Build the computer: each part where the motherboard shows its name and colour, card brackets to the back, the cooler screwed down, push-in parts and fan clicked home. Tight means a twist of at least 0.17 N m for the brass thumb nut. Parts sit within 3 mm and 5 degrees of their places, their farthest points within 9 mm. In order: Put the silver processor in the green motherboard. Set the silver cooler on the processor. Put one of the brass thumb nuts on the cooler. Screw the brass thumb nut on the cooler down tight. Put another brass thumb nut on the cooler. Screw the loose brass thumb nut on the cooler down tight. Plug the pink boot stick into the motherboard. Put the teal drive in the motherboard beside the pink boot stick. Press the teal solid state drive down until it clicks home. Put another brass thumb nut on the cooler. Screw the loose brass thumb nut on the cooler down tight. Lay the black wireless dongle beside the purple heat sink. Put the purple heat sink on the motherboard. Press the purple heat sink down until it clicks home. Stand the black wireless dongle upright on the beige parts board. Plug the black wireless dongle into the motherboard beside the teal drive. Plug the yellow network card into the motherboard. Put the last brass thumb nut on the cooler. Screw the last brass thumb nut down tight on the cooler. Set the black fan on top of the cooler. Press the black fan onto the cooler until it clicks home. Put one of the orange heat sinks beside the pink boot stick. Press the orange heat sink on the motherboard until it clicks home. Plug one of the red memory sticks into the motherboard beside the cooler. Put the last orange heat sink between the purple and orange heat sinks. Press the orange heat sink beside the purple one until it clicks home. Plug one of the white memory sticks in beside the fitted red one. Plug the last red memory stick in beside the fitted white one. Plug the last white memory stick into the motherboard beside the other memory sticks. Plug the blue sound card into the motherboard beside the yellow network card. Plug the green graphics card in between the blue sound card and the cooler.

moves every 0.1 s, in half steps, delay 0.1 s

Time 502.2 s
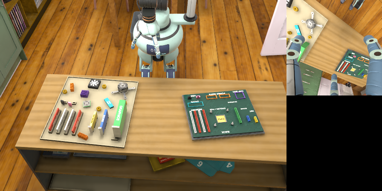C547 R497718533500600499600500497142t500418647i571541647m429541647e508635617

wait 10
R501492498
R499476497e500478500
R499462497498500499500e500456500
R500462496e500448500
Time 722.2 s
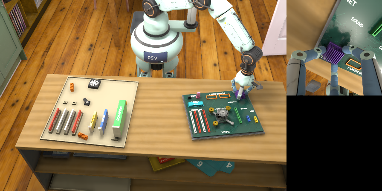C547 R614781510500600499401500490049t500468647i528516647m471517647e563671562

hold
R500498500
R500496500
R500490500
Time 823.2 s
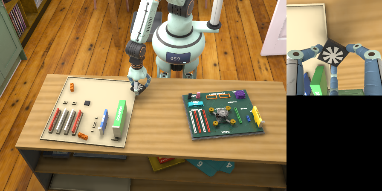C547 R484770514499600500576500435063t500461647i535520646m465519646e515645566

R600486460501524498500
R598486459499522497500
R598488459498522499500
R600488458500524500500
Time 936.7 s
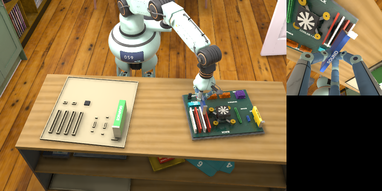C547 R556750476499600499400499492004t500485645i504507644m494507643e513678551

hold
hold
B500501500
B500505500
R500500500500498500500 B500509500
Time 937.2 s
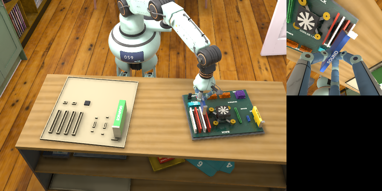C547 R556750476499600499400499492004t500485645i504507644m494507643e513678551

B500514500
R502500501500500500500 B500519500
B500524500
B500527500
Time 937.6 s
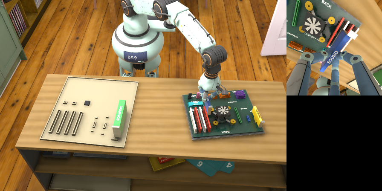C547 R563750476500600499400499491004t500485645i504507644m494507643e519677551

B500530500
B499532499
B499534499
B500537500
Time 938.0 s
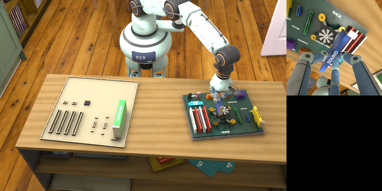C547 R576751475499600499400499491004t500485645i504507644m494507643e531677550

B500538500
B500537500
B500537500
B500535500
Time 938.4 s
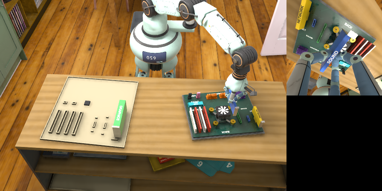C547 R592751473499600499400499491004t500485645i504507644m494507643e547677549

B499533500
B499531500
B500528499
B500525499
